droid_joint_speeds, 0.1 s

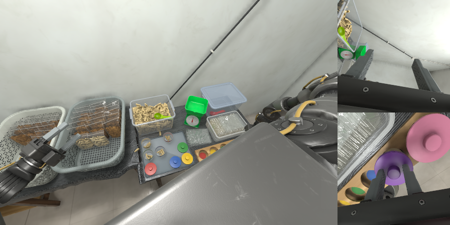R joints 46 84 -116 81 -23 7 -44, 179 -679 79, -4 4 -100, -70 -71 0, 34. L joints 10 21 10 115 -66 3 133, 512 166 411, 50 -86 0, 0 0 100, 75. Torso joints 900. Base. Head -30 52. Camera 115 -38 839, 53 -31 -79, -50 -87 0

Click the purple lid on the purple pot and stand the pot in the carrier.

[0.03, 0.05, 0.02, 0.05, -0.05, -0.02, -0.02, 0.69, 0.00, 0.00, 0.00, 0.00, 0.00, 0.00, 0.00, 0.32, 0.001, 0.000, 0.000, 0.00, 0.00, 0.00]
